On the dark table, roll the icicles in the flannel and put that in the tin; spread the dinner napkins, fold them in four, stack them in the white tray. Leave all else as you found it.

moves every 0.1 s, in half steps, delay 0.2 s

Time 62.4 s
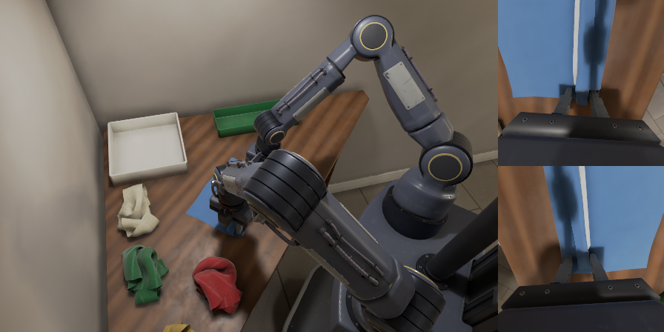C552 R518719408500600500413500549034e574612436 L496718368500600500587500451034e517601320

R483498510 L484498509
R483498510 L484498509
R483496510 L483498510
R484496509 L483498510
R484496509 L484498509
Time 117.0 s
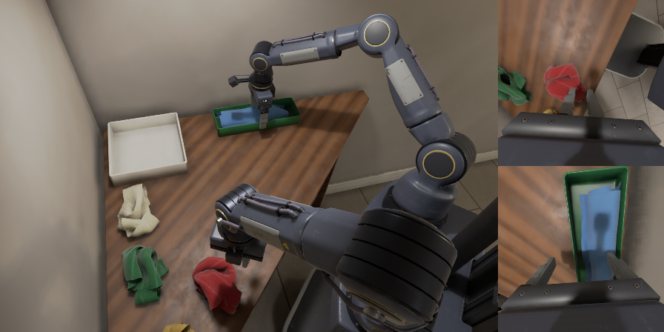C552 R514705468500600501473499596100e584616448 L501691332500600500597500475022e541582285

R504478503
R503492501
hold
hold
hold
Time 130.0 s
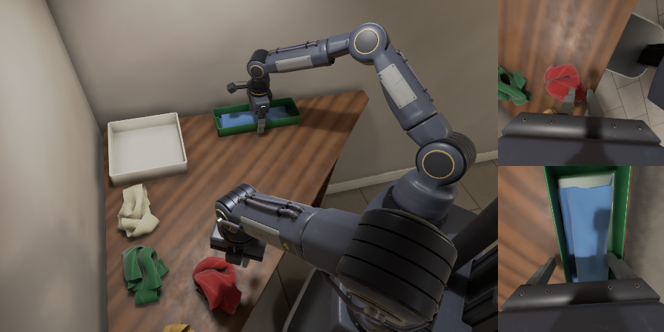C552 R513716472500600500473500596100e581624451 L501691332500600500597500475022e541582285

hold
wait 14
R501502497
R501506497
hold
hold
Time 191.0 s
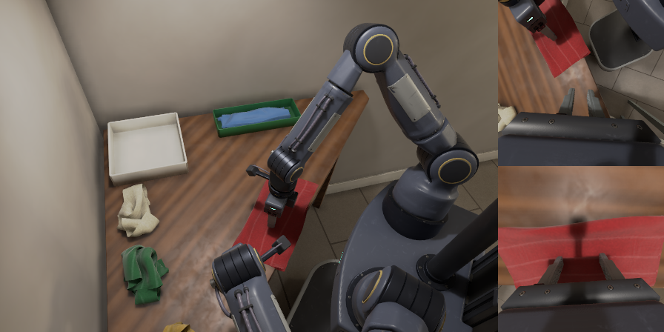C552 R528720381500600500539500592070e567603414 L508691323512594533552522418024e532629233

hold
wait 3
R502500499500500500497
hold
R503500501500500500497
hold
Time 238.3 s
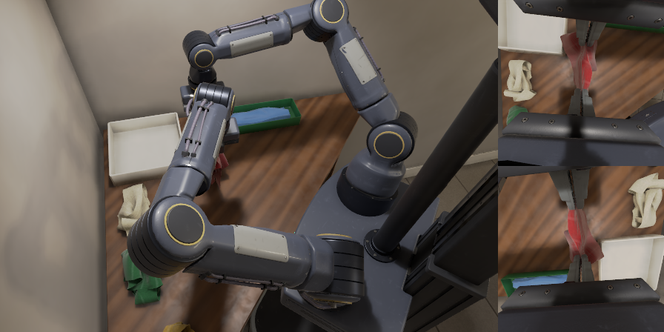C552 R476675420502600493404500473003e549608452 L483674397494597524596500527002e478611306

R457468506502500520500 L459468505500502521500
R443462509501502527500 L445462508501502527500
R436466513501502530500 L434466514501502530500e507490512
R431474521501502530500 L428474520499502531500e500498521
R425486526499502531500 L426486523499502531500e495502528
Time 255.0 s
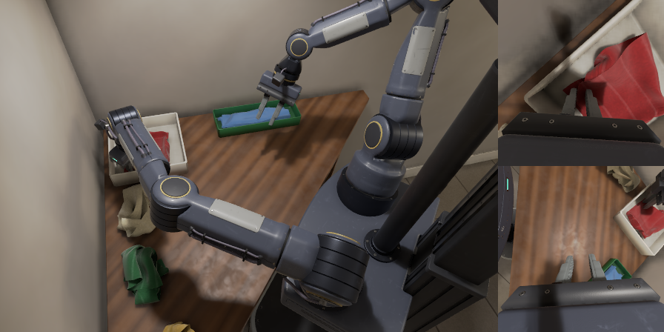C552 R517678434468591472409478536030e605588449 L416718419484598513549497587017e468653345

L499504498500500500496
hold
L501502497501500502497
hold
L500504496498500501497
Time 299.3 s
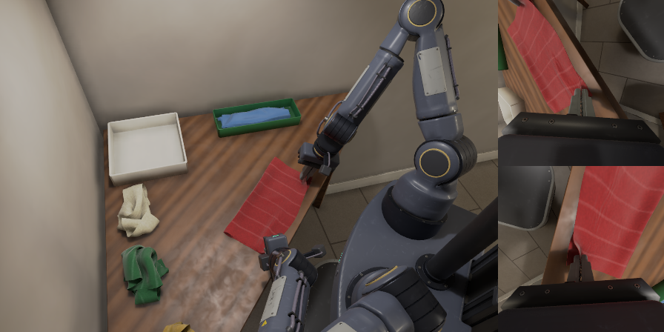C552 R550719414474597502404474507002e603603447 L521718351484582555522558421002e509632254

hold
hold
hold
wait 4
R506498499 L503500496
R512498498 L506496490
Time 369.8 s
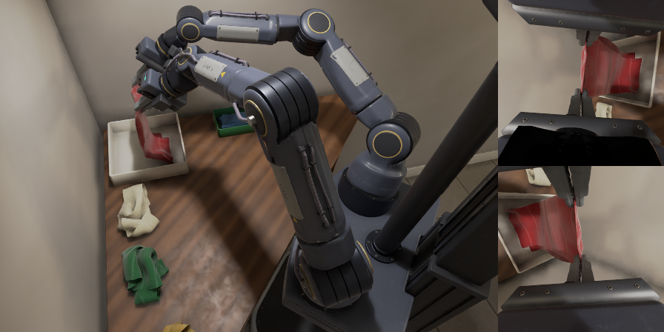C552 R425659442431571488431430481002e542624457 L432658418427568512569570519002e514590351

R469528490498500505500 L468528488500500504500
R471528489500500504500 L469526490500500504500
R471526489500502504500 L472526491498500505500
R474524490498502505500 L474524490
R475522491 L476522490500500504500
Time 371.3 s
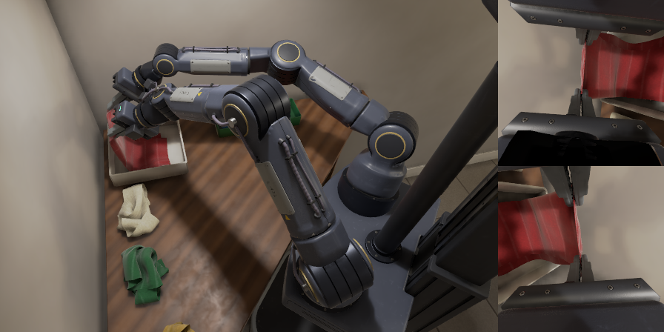C552 R406676437424564486438423483002e529639449 L413676413422561510562576517002e507599360

hold
hold
hold
hold
R500510500 L500510500
R499522503 L499522503
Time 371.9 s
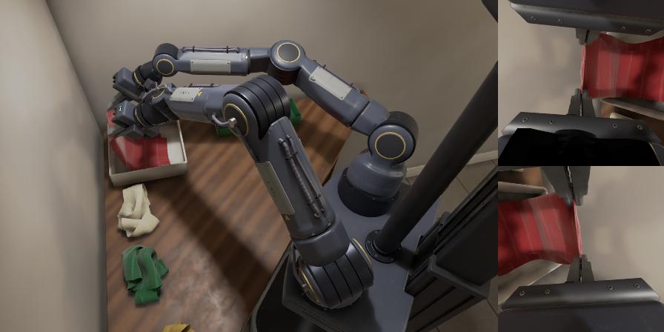C552 R406676437424564486438423483002e529639449 L413676413422561510562576517002e507599360

R503532505 L503530505
R510532506501500497500 L510532506
R523530508e512512521 L522532506501500497500
R531530510501500497500e519512530 L530528508502500495500
R534526508502500495500e519504526 L534528508502500495500
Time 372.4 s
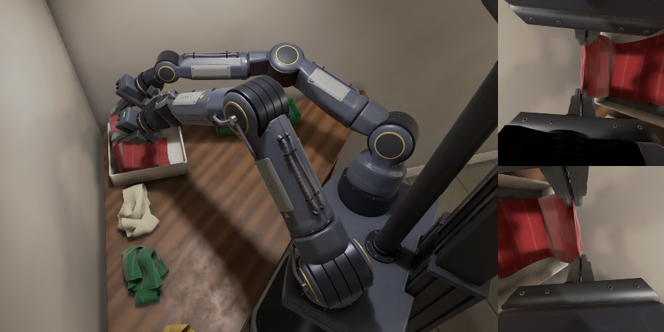C552 R408684439425565487437424483002e530642452 L415684415422562511563576518002e508603364

R533526506502500495500e516498521 L533528506502500495500
R533528506502500495500 L533528506502500495500
R532528507502500495500 L532528507502500495500
R532528507502500495500 L532528507502500495500
R533530506503500494500 L533530506502500495500
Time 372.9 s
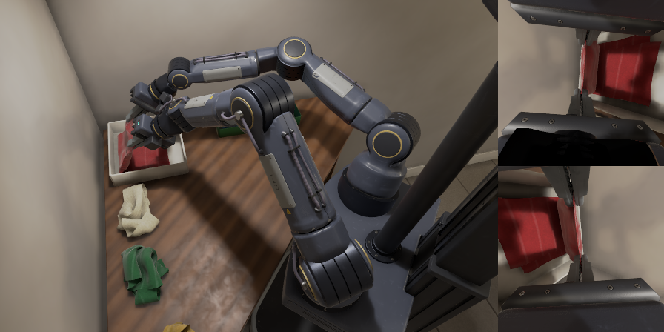C552 R416691441428568487434427482002e535642457 L423691417425566511566572518002e510604367

R531528506502498492500 L531528506503500494500
R529528507502498492500 L528528505502500492500
R526526506502500492500 L526528506501500490500
R525524504503500489500 L525526504503500489500
R525526504504500486500 L524524502505500488500
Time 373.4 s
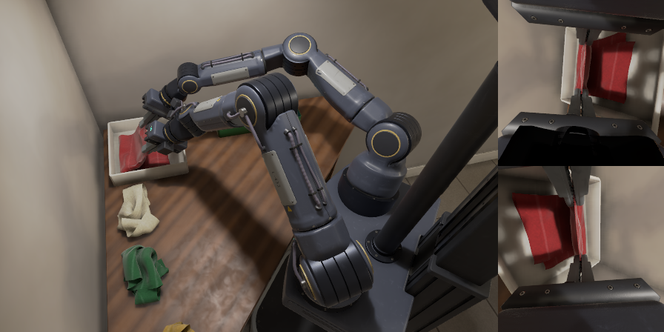C552 R424700444433573488429432480002e539641461 L431700420430570512571568520002e512605370

R523526503505500488500 L524524505505500488500
R523524503503500489500 L524524505503500489500
R521522504503500489500 L521524504503500489500
R518522504503500489500 L517522502503500489500
R514520501503500489500 L515520503504500491500
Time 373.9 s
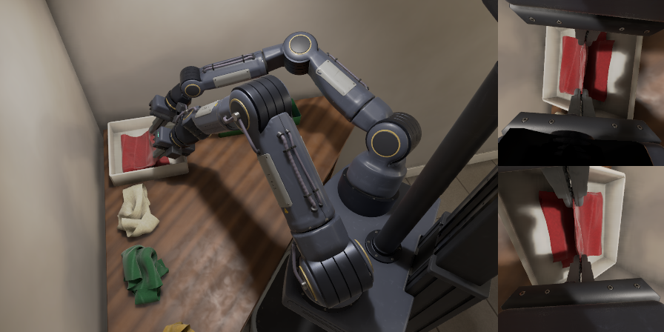C552 R430707445441580491422441478002e540640462 L437707421438577515578559522002e509606369

R514520501504500491500 L515518503504500491500
R514518501502500492500 L514516501502500492500
R509510500 L508508498502500495500
L503502498
hold
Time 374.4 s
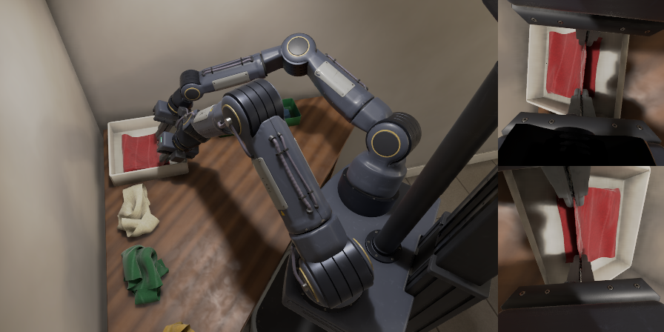C552 R434713446449585492418448477002e539641461 L441712422444581517582552523002e506608368

hold
R502498499502500499513 L502498499500500500513
hold
hold
hold
hold
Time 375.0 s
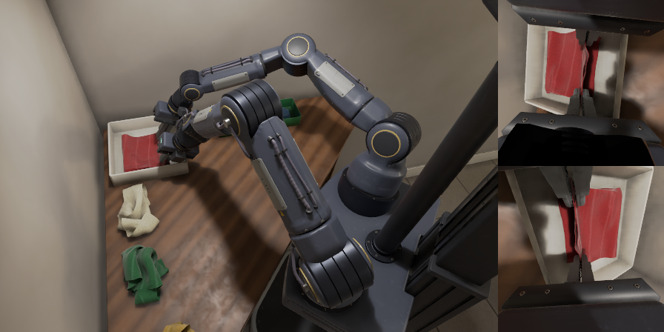C552 R434713446449586493417449477002e539641461 L441713422445582517583551523012e505608368

hold
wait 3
R505500497503502498500 L503502498505502497500
R509504500507504492500 L509506500509504491500
R514504501509502483500 L516506500509502483500
R518502504511502475500 L519504501510500476500
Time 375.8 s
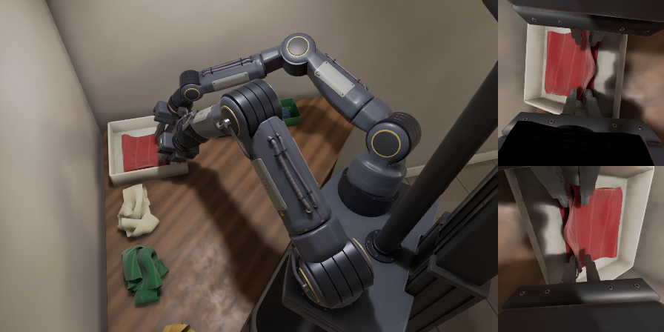C552 R434713446450587495416451477015e538640460 L441713422447582519584549523015e503608366

R520498503509500472500 L520498503509500472500
R520496503508500470500 L518494504508502470500
R518488504507500475500 L518486504507502475500
R519476501505500481500 L518476504505500481500
R515460503 L516460505
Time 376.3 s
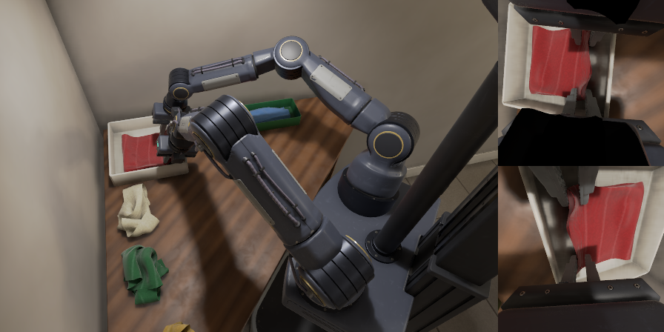C552 R439713448472596503407474474015e531639452 L446713423467591526593526526015e490609352

R511448503e505482502 L511448503501500497500
R510442501e509480504 L510442501
R507440501 L506442499
R506448499 L504450500499500503500
R504462500 L505462502
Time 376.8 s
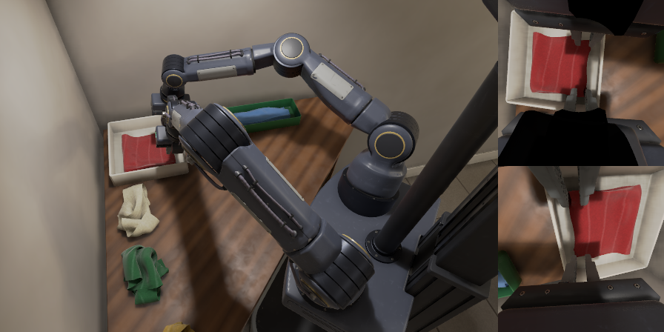C552 R442701448478597505406480474015e533633451 L449701424473592528594520526015e491604346

R503482501 L503480501
R502494499501500502500
L501500497
hold
hold
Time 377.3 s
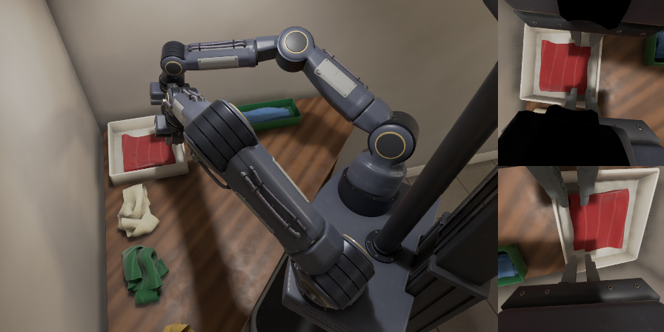C552 R442695448478597505406480474015e534630451 L449694424472592528594521526015e493602345

hold
hold
R503498501
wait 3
R516494500500500500517 L502496492500500500513
R534486504 L503494480
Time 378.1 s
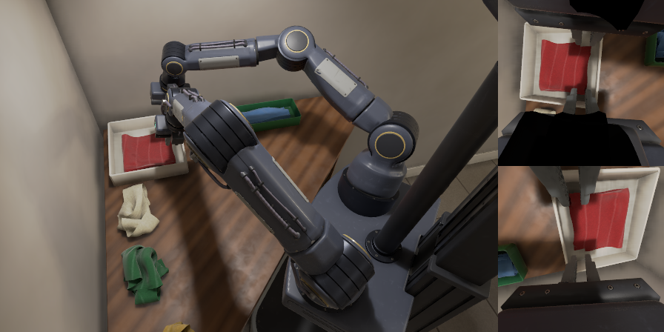C552 R442694449477597505406479474015e534630451 L449694424472592528594521526015e493602345

R557476507 L503492469
R574470505 L503490460
R584468494495506498500 L502492462
R586470482491510496500e566460527 L501496469
R579474477493512495500e556466519 L500500475497496502500
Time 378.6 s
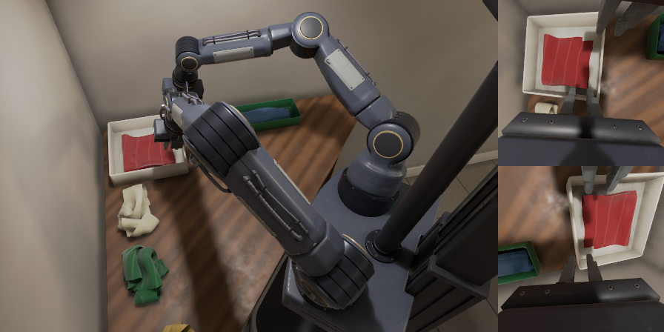C552 R453690450477597505406479474028e544622458 L450693418472592528594521526028e494599340

R574478477493512495500 L500502475492490507500
R563480478494510497500 L499502473485484511500
R555484480495508496500 L498504471482480513500
R550486483495506496500 L497508470480478513500
R552488487494508497500 L498510467478476514500e522504543
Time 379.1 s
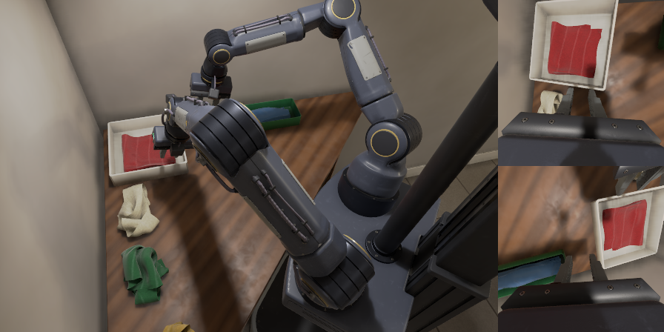C552 R476683444481598501403481486032e563609462 L449694410465592517590528533028e499595342

R555488488488512500500 L499510469478476514500
R556488489485516502500 L497510470478478514500
R556490489483518503500 L496510468478478514500
R557492491481520504500 L496510468481476515500
R558494493481520504500 L496510468481476515500
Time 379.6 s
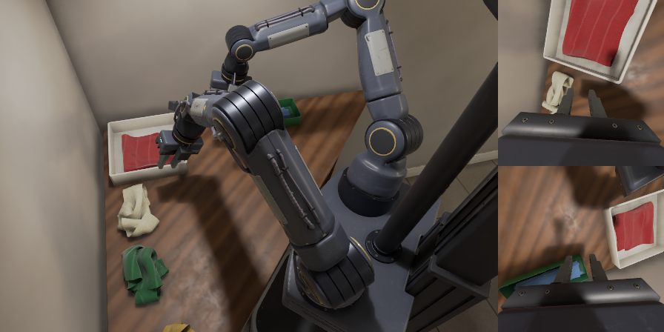C552 R490680441481598493402480499032e577603463 L448697402452587490577547543028e505597354

R559494495481520504500e569486500 L498510467480478513500
R558494493481520504500 L496508468478478514500
R558494493482518505500 L497508470480478513500
R555494492482518505500 L497510470480478513500
R552494494483518503500 L497510470482480513500
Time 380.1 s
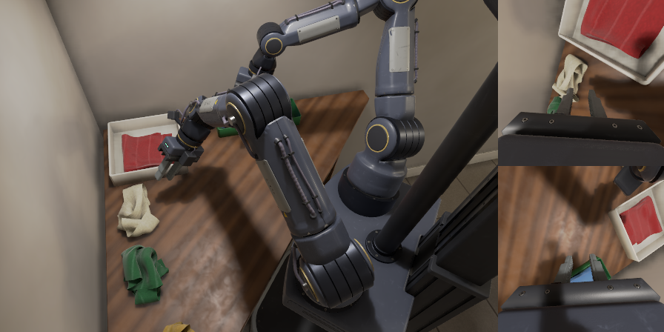C552 R504679440475595482404478519032e593598462 L447699394446577466561564548028e508602364

R541496495486514503500 L498508476485484511500
R527498494490508503500 L497504483491490508500
R513498495496504500500 L499502489495494503500
R505498497 L500500496
hold
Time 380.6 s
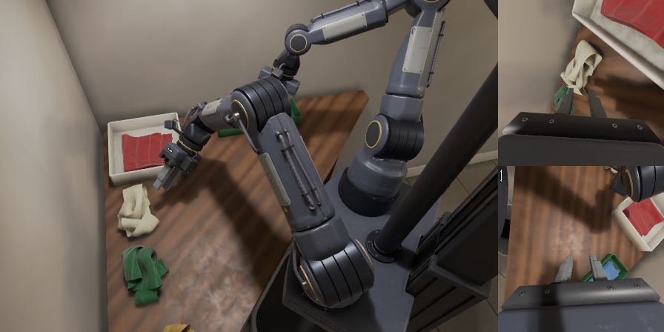C552 R516678439468591473409478536032e607594456 L446702388446565446545576546028e509610372

hold
L501502493504498503500
L500504488508492507500
L501506481511486512500
L501510477515482515500
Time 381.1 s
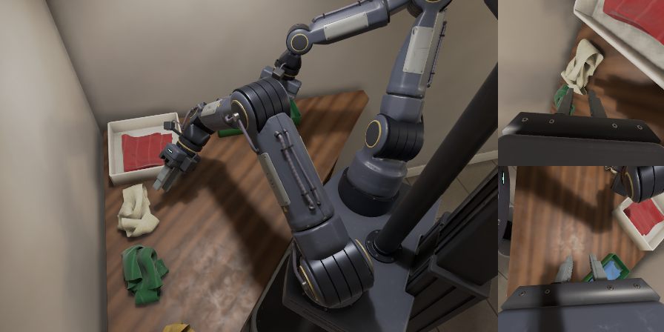C552 R517678439468591473409479536032e608593456 L446702387446564445544577547028e509610372

L501512474517480518500
L500512472517480518500
L501512474517480518500
L498512476517480518500
L497512479515484515500
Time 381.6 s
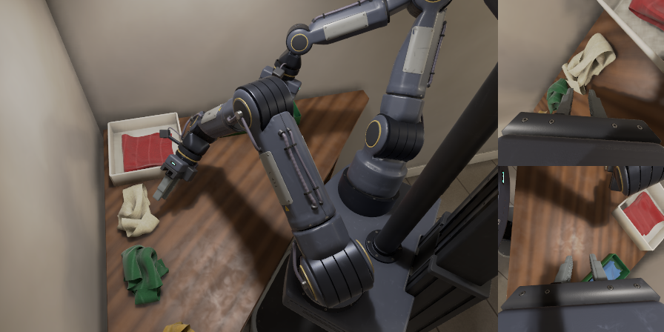C552 R517678439468591473409479536032e608593456 L445705381446564445524574563028e510609373

L496510481510488510500
L493512483506494506500
L491516480
L488516479
L488514484
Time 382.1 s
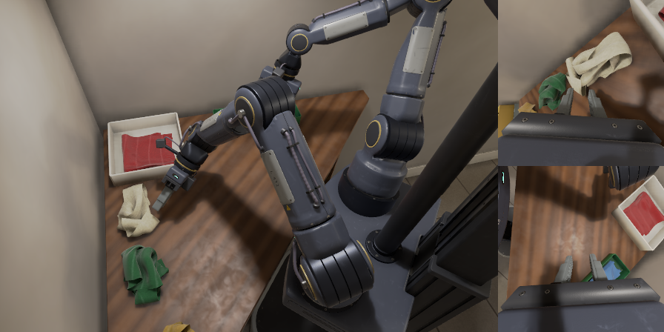C552 R517678439468591473409479536032e608593456 L444709376446564445506568573028e511610374

hold
L498500497
hold
hold
hold
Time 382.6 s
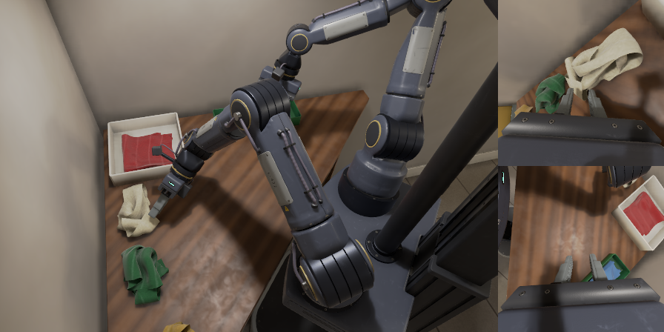C552 R517678439468591473409479536032e608593456 L442712373446564445506568573028e509612374

hold
hold
L499500498
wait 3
L496498493
L492498486
L490498483
L489500485
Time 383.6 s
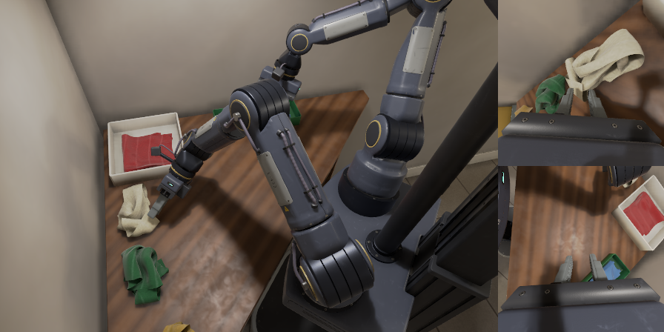C552 R517678439468591473409479536032e608593456 L441712372446564445506568573028e508612373

L489502485
L491504484
L491504484
L492502486
hold
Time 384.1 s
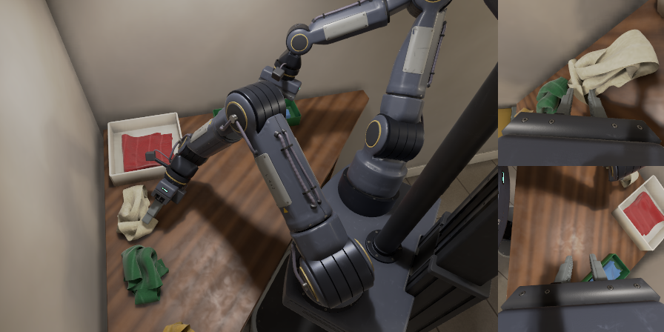C552 R517678439468591473409479536032e608593456 L438713368446564445506568573028e507612372

L500500496
hold
hold
L498500497502500499496
L497502495
L497502495
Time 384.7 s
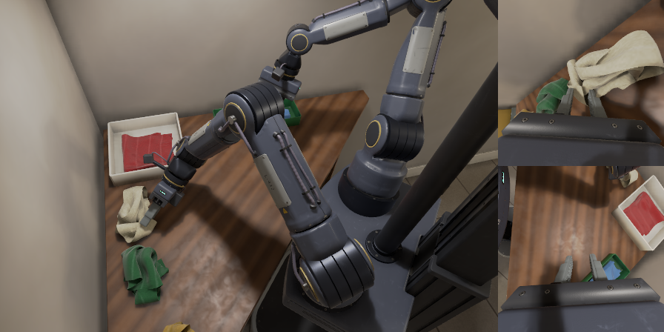C552 R517678439468591473409479536032e608593456 L437713367446564446506568573028e506612372

L498502497500500500496
L498502497500500500496
L497502495500500500496
L497502495500500500496
L499500498500500500496
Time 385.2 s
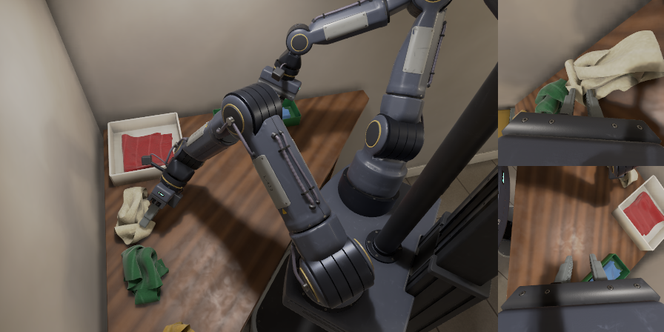C552 R517678439468591473409479536032e608593456 L436714366446564446507567574018e505613372

L502498499500500500496
L502498499500500500496
L501498497500500500497
L501500497500500500497
hold
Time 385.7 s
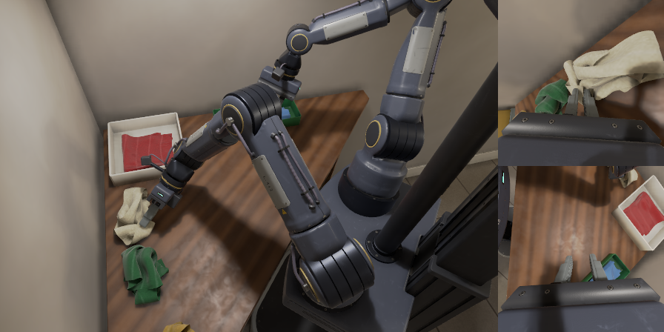C552 R517678439468591473409479536032e608593456 L436714367446564446507568573009e505613372

L501500497500500500497
hold
hold
hold
hold
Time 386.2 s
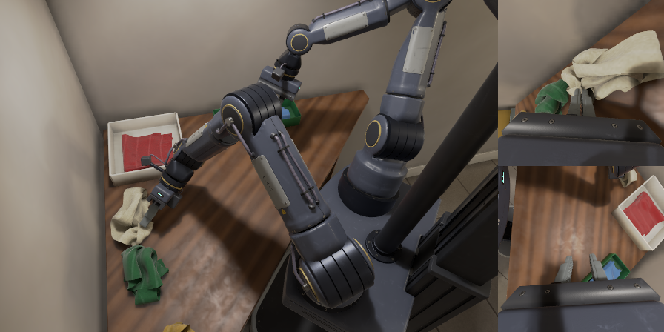C552 R517678439468591473409479536032e608593456 L436714366446564445507568573002e505613372

L503482501499500498505
L506464503496504497500
L509448504496506497500
L509440504495506496500
L509436504494506494500
L510434506494506494500
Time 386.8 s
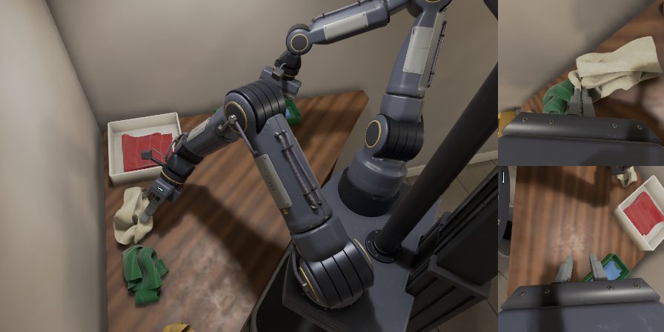C552 R517678439468591473409479536032e608593456 L437707367446564446510569572002e507608369

L513436507499506494500
L512438505504502495500
L511442503515496498500
L511442503528494500500
L511444503533492502500
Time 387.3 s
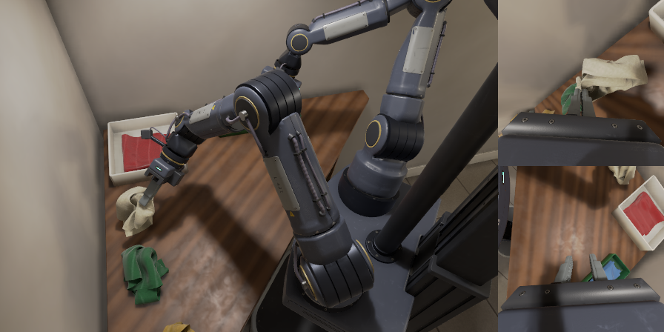C552 R517678439468591472409479536032e608593456 L440688369447567448517568571002e513595358

L512444505535490501500
L512446505534490499500
L511446503532490500500
L511444503533490502500
L512444505533492502500
